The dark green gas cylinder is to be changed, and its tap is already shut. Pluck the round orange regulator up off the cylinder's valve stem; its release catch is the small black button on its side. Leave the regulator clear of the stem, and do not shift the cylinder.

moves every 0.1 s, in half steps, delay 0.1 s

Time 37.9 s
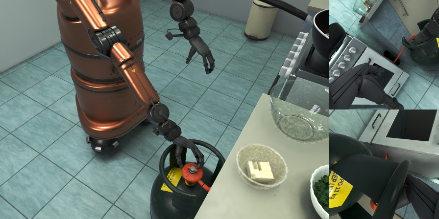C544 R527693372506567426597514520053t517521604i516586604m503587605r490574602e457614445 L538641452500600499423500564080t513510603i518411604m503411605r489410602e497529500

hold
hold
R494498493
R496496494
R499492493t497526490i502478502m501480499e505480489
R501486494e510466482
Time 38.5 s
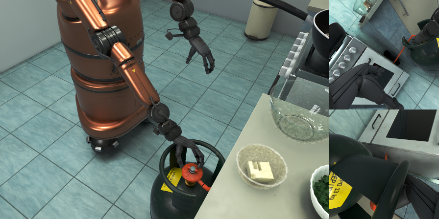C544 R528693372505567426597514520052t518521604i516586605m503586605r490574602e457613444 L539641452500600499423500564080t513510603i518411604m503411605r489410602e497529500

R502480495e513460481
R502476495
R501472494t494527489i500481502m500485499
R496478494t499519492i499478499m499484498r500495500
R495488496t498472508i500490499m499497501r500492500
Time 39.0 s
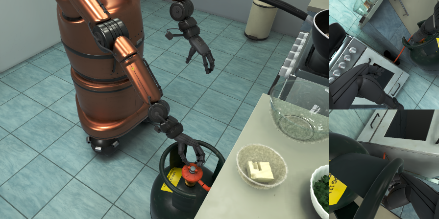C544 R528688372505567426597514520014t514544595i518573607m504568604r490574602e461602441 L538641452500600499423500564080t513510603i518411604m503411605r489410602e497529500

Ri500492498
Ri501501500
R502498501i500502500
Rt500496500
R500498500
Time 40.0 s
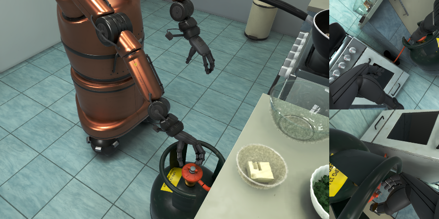C544 R529685371507562422594521525051t512508605i518571605m503571605r490572602e463599441 L538641452500600499423500564080t513510603i518411604m503411605r489410602e497529500

R503488497484482512500t500491500i500509500m500509500r500509500
R506486496484482512500t500492500i500508500m500508500r500508500
R506486496484484512500t501490499i500510499m500510500r500510500
R505488493483484514500t501492499i500508499m500508500r500508500
R506488496483484514500t501491497i500509497m500510498r500510498
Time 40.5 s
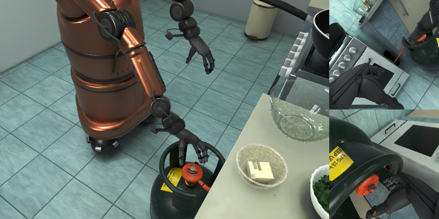C544 R530681370514549414585539536080t513493604i518586605m503586605r490587602e466597442 L538641452500600499423500564080t513510603i518411604m503411605r489410602e497529500

R506488496484484512500t500494498i500505498
R506490496484482512500t500490495i500508495m500510495r500509495
R504494495484482512500i500508495r500507496
R502496495482484512500t500489493i500514491m500510493r500510494
R502498496482484512500t499495497i500508494m500505497r500505497
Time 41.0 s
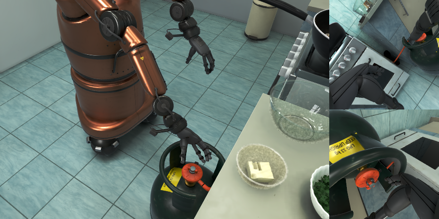C544 R532679368523537410573554541081t513482599i517596601m503598600r490599597e466597444 L538641452500600499423500564080t513510603i518411604m503411605r489410602e497529500

R503498499484484512500t499490493i500514489m500511492r500510493
R503500499484484512500t500492494i500509493r500508494
R500506500484482512500
R499512502486484511500
R497518503490492507500
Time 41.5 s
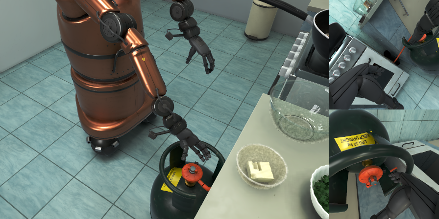C544 R533680368533527410560568543081t513471592i518608592m503609592r490609590e466601445 L538641452500600499423500564080t513510603i518411604m503411605r489410602e497529500

R496520505t500499499
hold
hold
hold
R497506501494496508500
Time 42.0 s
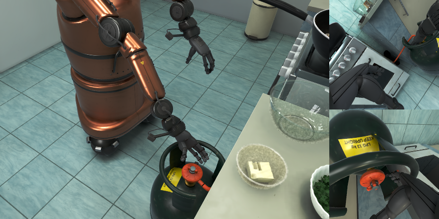C544 R532683369534526410559569542081t513470591i518608592m503609592r490609590e464604445 L538641452500600499423500564080t513510603i518411604m503411605r489410602e497529500

R493512501486492516500
R487510499484492517500
R490504498487492514500
R495500498493496510500
R496500498
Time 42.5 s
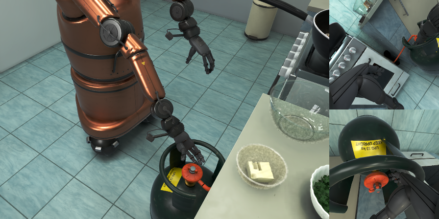C544 R530685369537521409547580538081t513470591i518608592m503609592r490609590e465606447 L538641452500600499423500564080t513510603i518411604m503411605r489410602e497529500

hold
hold
R499498497
R498496495
R497494492
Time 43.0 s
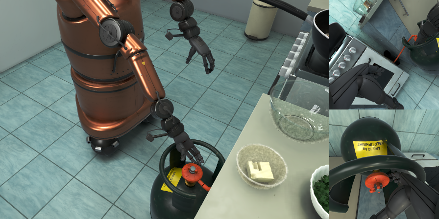C544 R530684368536521409546580537081t513470591i518608592m503609592r490609590e464606446 L538641452500600499423500564080t513510603i518411604m503411605r489410602e497529500

R499494493
R498496495m501499501
Ri500499500
R501498498498500499500
hold
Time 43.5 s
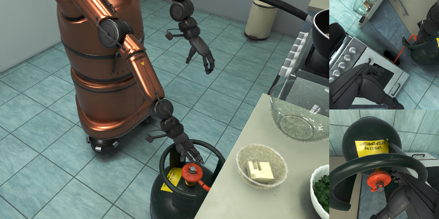C544 R530684367537521409546580537081t513470591i518609591m503611592r490609590e463606445 L538641452500600499423500564080t513510603i518411604m503411605r489410602e497529500

R498498499i499498501m501497502
hold
hold
Rt500504503i499501500m500498501r500493505
Rt500510508i499501499r500489508
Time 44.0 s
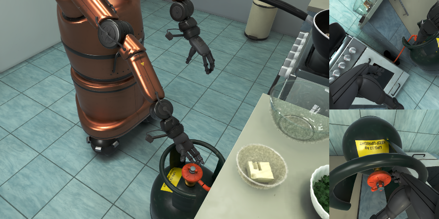C544 R530684367537520409546581537081t513470591i518609591m503610592r490608590e463606446 L538641452500600499423500564080t513510603i518411604m503411605r489410602e497529500

Rt500507506i499500500r500496503
Rt500505503i499496503m500496502
Rt500508503i499492505m500493503
Rt500512504i499491505m500492503
Rt500511505
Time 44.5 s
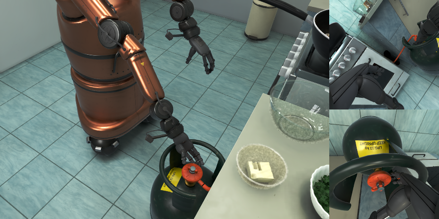C544 R530684367537521409546581537081t513481598i518607592m503609592r490604594e463606446 L538641452500600499423500564080t513510603i518411604m503411605r489410602e497529500

Rt500510504i499491505m501492504r500498501
hold
Rt500505502r500497502
Rt500505502i499491505m501493504r500497502
Rt500505501i499491505m501492504r500497502 L499498502
Rt501505501i499490505m501492504r500497502
Rt501504500i499489505m501491504r500497502
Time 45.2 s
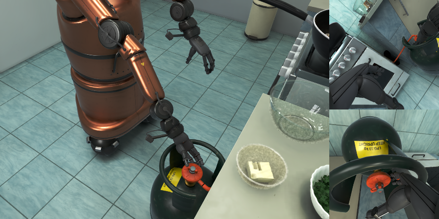C544 R530685368537521409546580537081t513499604i518602595m503604596r490599597e464606446 L539641452500600499423500564080t513510603i518411604m503411605r489410602e497529500

Rt500503501
Rt500502500i499489505
Rm501492503r500499501
Rt500501500
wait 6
R497490492t501502500i498488505m502494502
R497488492t501506501i498486506m502493502
Rt501511501i498484507m502491503
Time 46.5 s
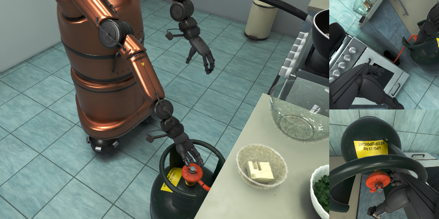C544 R530685368537521409546580538081t513501605i519602596m501600598r490597598e464606446 L539641452500600499423500564080t513510603i518411604m503411605r489410602e497529500

R498486490t501513501i498482507
Rt501513500i498478508m502487504r500497502
R498486490t500512499i498478508m502488504r500496502
Ri498478508
R496484489498500499500
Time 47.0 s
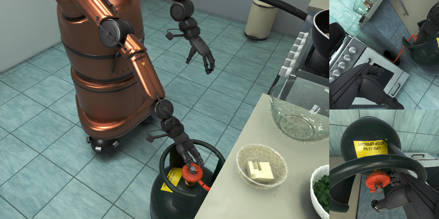C544 R530685368537521410546580538066t514519605i520600597m501595601r490594600e464606446 L539641452500600500423500564080t513510603i518411604m503411605r489410602e497529500

Rt498467497i497490507m503498504
Ri496488507m503498504
Ri495485508m504496504
Rt500485496m504495502r500502499
R500490491495494502500t500486493i494496500m505509492r500512492
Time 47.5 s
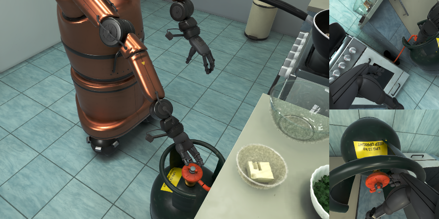C544 R530684368538522410546580539081t512490603i521602598m501597603r490593600e465605446 L539641452500600499423500564080t513510603i518411604m503411605r489410602e497529500

R502494496491484505500t498483489i493502496m506511490r500516489
R501496498489478506500i493503495m506511489
R498498504489476506500t501492493i494501495m507509490
R498498505493482506500t502496496i496501496m505504493 L500500500
R503498503497492503500i501503498m499501499
